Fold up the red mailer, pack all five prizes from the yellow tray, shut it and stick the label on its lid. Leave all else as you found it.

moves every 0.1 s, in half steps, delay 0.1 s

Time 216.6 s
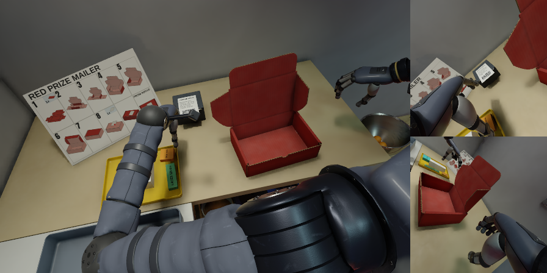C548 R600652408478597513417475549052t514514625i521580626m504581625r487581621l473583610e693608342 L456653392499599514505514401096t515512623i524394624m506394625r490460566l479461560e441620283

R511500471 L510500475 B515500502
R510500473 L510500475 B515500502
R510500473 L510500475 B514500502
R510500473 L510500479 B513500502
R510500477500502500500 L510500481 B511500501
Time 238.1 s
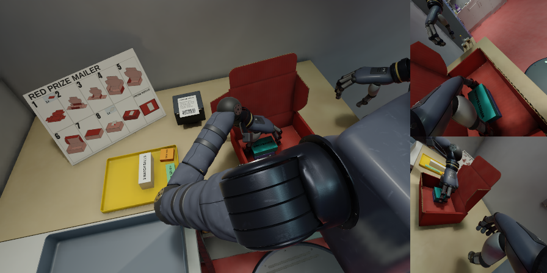C548 R600652409478597513417475549052t514514625i521580626m504581625r487581621l473583610e696593349 L528678389500600500403500475096t515511623i524396625m506395625r490460564l479461559e463642320

L500436498r500500502
L500430500
L473440492t500492501i500507501m500505500
L424458475e457478466
L391470464498502500500t500486500i500513500m500512500
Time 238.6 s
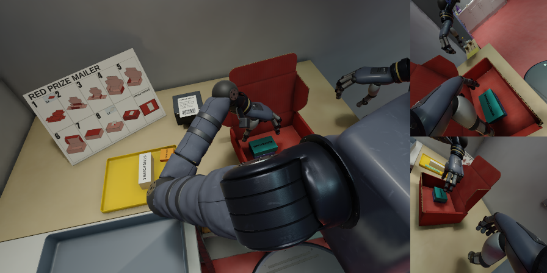C548 R600653409478597513417475549052t514514625i521580626m504581625r487581621l473583610e696593349 L521661387500600500403500475089t515505625i524402626m506399625r490460566l479461560e457636319

L383474460498504500500t500490500i500510500m500512500
L383476462t500489500i500510500m500512500
L383480466500502500500i500504500m500510500
L380484471500504500500t500494500i500504500m500505500
L378490475t500496500i500504500m500505500
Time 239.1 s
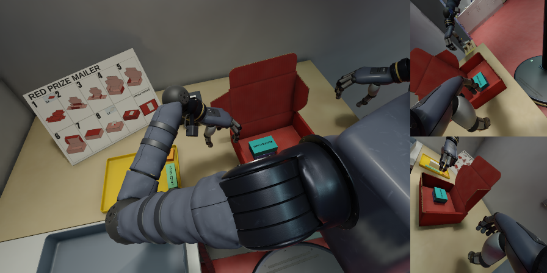C548 R600652409478597513417475549052t514514625i521580626m504581625r487581621l473583610e696593349 L488655377500600501402500478061t515491625i524414626m506415625r490460566l479461560e442625301

L378496477
L378500477498502502500t500501500i500499500m500501500
L377500479t500495500i500502500m500503500l500500499
L377500481500502500500t500499500m500501500l500499500
L377502481500504500500t500496500m500503500
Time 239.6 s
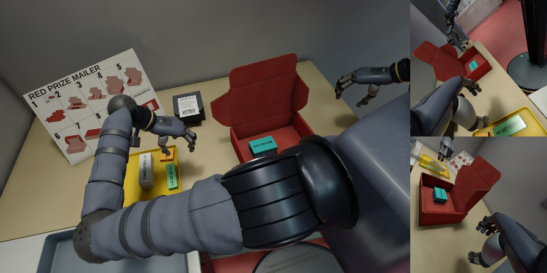C548 R600652408478597513417475549052t514514625i521580626m504581625r487581621l473583610e696593349 L453655371501600500402501480053t515486625i524418626m506419626r490460566l479461559e436616292

L379502483t500501500m500499500l500500501
L390512500500504502500m500499500
L407528528500508502500m500499500
L441528537498508502500t500501500
L476514524
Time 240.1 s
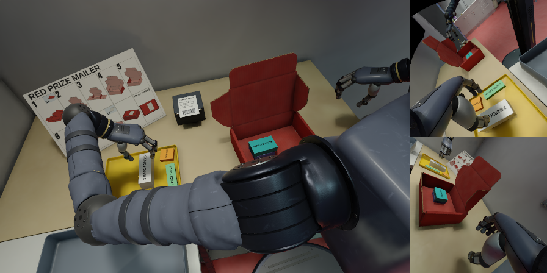C548 R600652409478597513417475549052t514514625i521580626m504581625r487581621l473583610e696593349 L426659373502600501401502485053t515487625i524419626m506418626r490460566l478461560e437614304

hold
hold
hold
L500534500500500502500
L502566500
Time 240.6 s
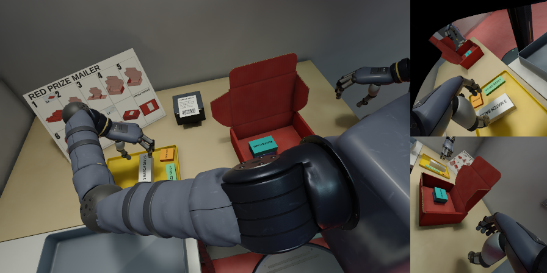C548 R600652408478597513417475549052t514514625i521580626m504581625r487581621l473583610e696593349 L426662373500600500401500485054t515487625i524419626m506418626r490460566l478461560e437615306

L502570498
L500560498
L500554498
L502548500
L500532500
